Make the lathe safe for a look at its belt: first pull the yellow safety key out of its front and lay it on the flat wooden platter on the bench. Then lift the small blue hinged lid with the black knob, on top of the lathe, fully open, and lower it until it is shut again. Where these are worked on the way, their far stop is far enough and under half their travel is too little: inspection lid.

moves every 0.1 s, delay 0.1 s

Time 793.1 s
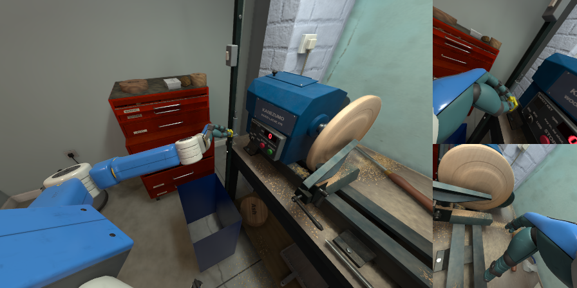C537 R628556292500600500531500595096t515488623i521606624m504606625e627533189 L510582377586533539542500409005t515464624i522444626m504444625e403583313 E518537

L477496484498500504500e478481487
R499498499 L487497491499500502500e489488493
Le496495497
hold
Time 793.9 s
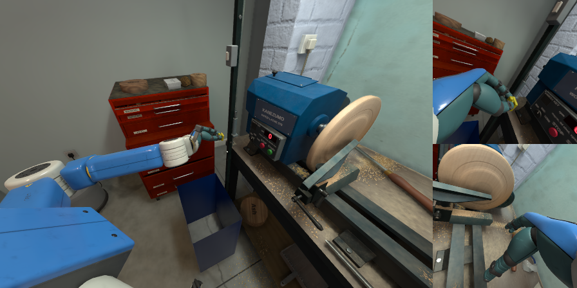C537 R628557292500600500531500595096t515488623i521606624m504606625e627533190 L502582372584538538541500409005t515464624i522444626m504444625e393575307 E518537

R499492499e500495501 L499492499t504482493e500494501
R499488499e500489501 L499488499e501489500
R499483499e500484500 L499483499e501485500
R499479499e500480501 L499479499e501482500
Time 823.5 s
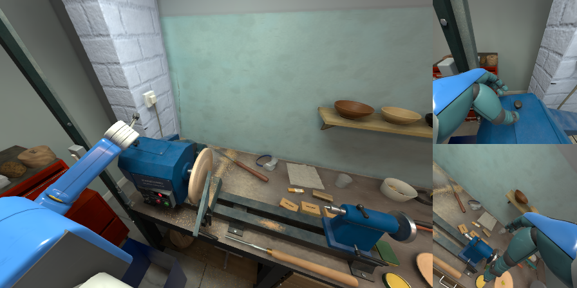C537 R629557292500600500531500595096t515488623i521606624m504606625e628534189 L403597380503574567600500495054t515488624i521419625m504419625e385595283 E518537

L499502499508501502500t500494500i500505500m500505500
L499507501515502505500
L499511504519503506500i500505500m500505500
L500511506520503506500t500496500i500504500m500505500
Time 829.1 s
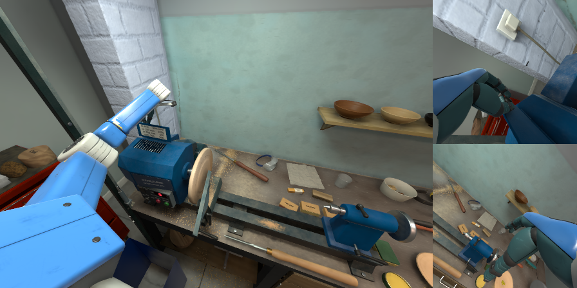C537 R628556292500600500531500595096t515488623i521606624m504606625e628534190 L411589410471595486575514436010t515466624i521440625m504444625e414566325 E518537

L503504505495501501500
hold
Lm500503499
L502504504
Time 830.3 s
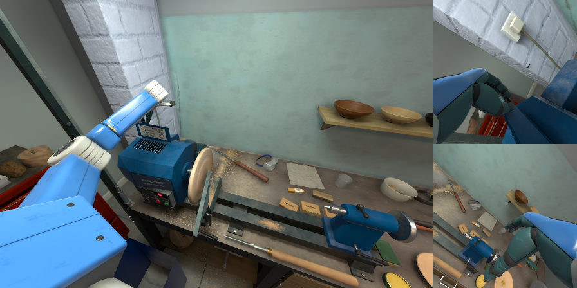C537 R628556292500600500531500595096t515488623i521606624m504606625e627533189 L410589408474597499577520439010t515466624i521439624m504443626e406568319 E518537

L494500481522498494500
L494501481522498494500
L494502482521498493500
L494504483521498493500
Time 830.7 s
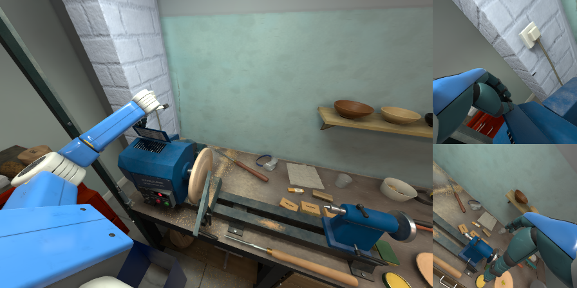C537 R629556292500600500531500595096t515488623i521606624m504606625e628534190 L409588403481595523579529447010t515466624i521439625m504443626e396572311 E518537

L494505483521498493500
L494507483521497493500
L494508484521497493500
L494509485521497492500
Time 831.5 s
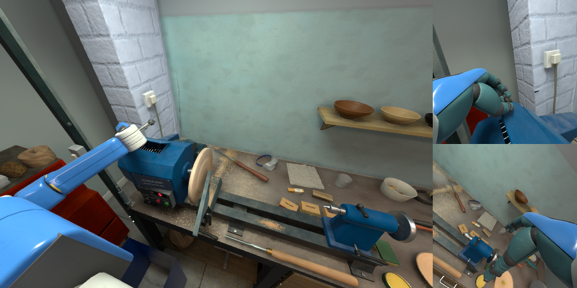C537 R629556292500600500531500595096t515488623i521606624m504606625e627533190 L405594393494571570588536470010t514466624i521440624m504443626e381583287 E518537

L495514490520498492500t503487496i500506498m500507497
L496514491521497492500e504526477
L496515492521498491500
L496515493519498492500
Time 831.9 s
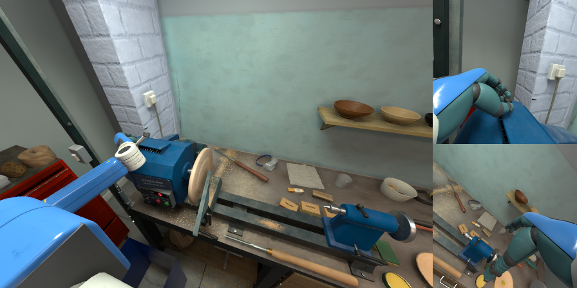C537 R629556292500600500531500595096t515488623i521606624m504606625e627533190 L404598389499550587593533482010t513466624i521440624m503443626e381593276 E518537

L497514494517498492500
L497512496514498493500
L497509497511499495500
L498506498508499496500
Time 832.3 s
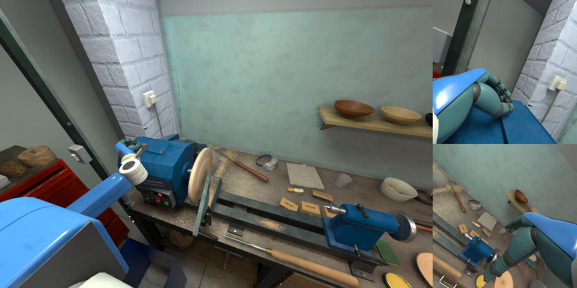C537 R629556292500600500531500595096t515488623i521606624m504606625e627533190 L404603388501529596596527490010t513466624i521441624m503443626e385603269 E518537

L498504498505500497500
L498503499503500498500t505486496e507509497
hold
hold
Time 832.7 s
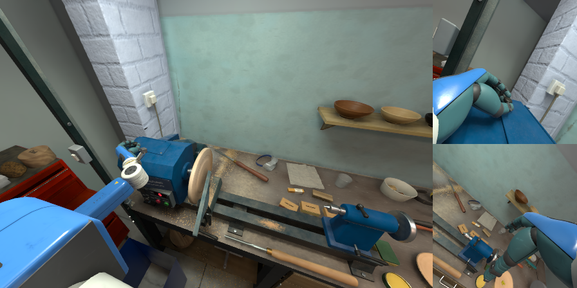C537 R629556292500600500531500595096t515488623i521606624m504606625e627533190 L404604388502522598597525492010t513466624i521440624m503443626e388607267 E518537

hold
L498501499
Lt504489497i499503499m501505497
Lt501496499i500501500m500502499
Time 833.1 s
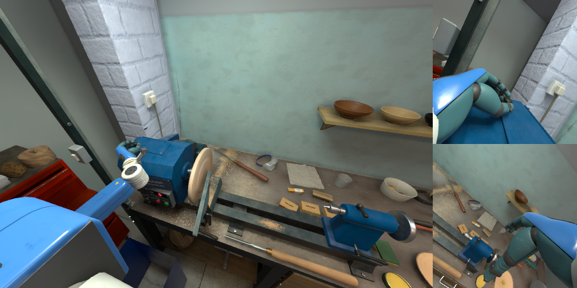C537 R629557292500600500531500595096t515488623i521606624m504606625e627533190 L404604388502522598597525492010t513466624i521440624m504443626e388608267 E518537

L498500498t500501500i500499500m500499500
L497499497t500503500i500497500m500497500
L497499496t500505500i500495500m500495500
L497497492t501515500i500483501m500485499
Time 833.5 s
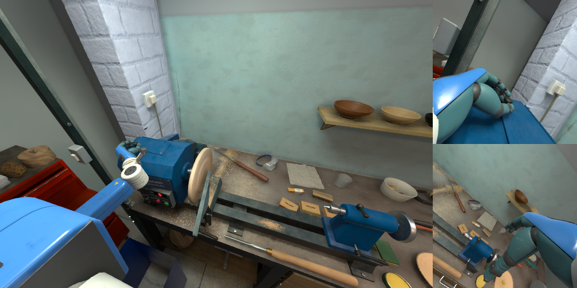C537 R629557292500600500531500595096t515488623i521606624m504606625e627533190 L404604387502522597597525492015t513469624i522438624m504441626e388608266 E518537

L498494488t501516500i499481501m500486499
L499487480t501512499i499491500m500489499
L500479473t501502500i500501500e489491483
L500469469e486486482
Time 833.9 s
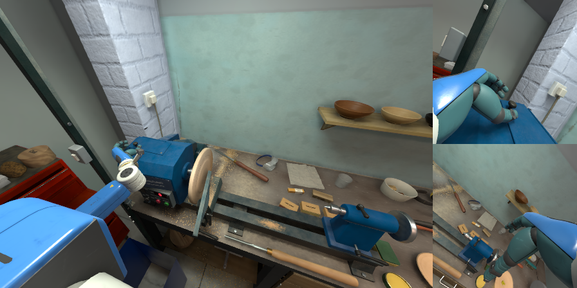C537 R629556292500600500531500595096t515488623i521606624m504606625e628533189 L403601382502523597597524492045t514484624i521422625m504426625e387607263 E518537

L500463470e486485484
L500467477t500498500i500501500e490487489
L500475484e494491494
L500486493m500501500e497495498
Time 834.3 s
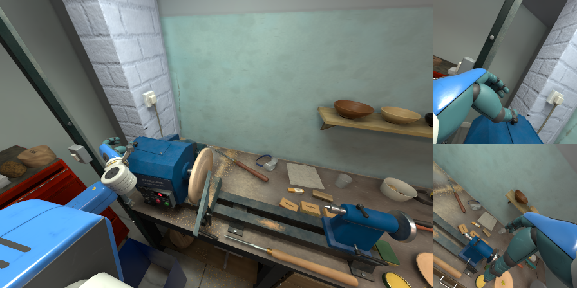C537 R629556292500600500531500595096t515488623i521606624m504606625e628534190 L403589372502523597597524492041t515481624i521426625m504425625e382602256 E518537

L499495497
hold
hold
hold
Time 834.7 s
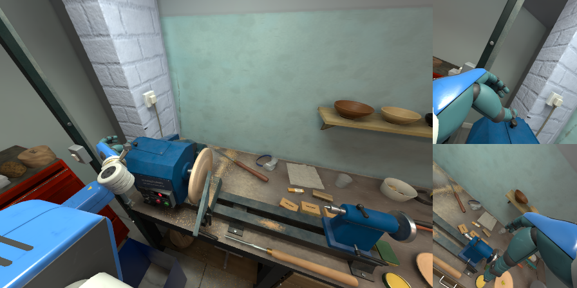C537 R629557292500600500531500595096t515488623i521606624m504606625e628533190 L403587371502523597597524492040t515481624i521426625m504426625e381601255 E518537

hold
hold
hold
hold
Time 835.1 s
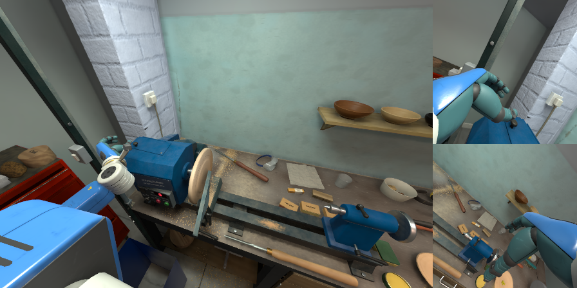C537 R629557292500600500531500595096t515488623i521606624m504606625e628533190 L403587371502523597597524492040t515481624i521426625m504426625e381601255 E518537

hold
hold
hold
hold
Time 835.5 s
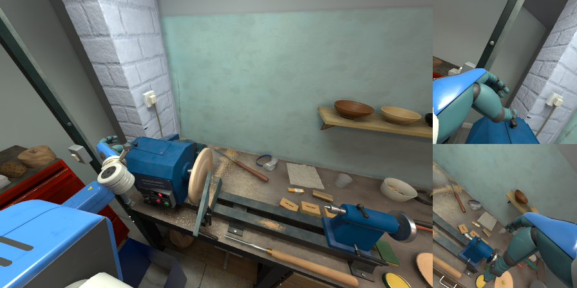C537 R629557292500600500531500595096t515488623i521606624m504606625e628533190 L403587371502523597597524492040t515481624i521426625m504426625e381601255 E518537

hold
hold
hold
hold
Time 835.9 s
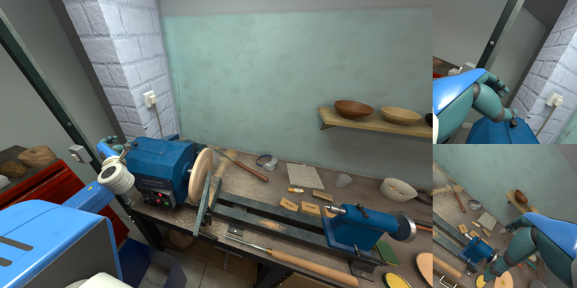C537 R629557292500600500531500595096t515488623i521606624m504606625e628533190 L403587371502523597597524492040t515481624i521426625m504426625e381601255 E518537

hold
hold
hold
hold
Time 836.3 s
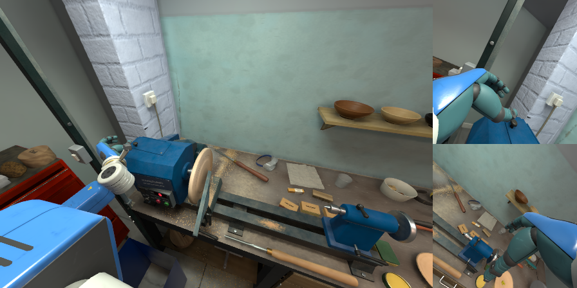C537 R629557292500600500531500595096t515488623i521606624m504606625e628533190 L403587371502523597597524492040t515481624i521426625m504426625e381601255 E518537

done
